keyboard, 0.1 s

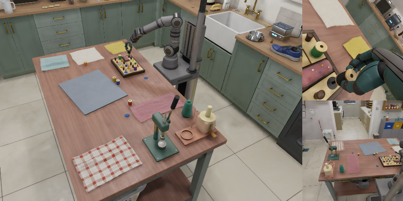R -157 987 1815, 0 100 0, -73 0 68, 21, tips 13 23 104, 20 55 105, 6 57 105. Base. Camera 1084, 2 65 76, 100 -4 0

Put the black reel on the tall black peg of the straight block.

> f1 x15
